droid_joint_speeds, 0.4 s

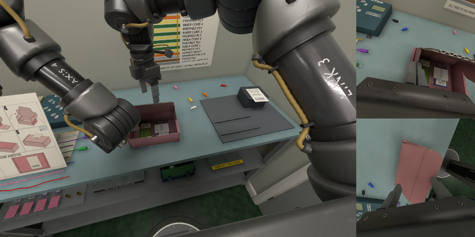R joints 126 -11 -121 67 -70 50 48, 546 19 237, -6 0 -100, -87 -49 5, 75. L joints 123 -4 -131 136 -75 -39 53, 515 126 133, 76 1 -65, 4 -100 3, 2. Torso joints 705. Base. Head -10 47. Camera 129 -14 540, 67 -12 -73, -17 -98 0

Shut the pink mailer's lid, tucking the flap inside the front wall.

[0.07, 0.23, 0.32, 0.83, 0.14, -0.87, 0.68, 0.32, -0.01, 0.00, 0.00, 0.00, 0.00, 0.00, -0.01, 1.00, 0.001, 0.000, 0.000, 0.000, 0.00, 0.00]
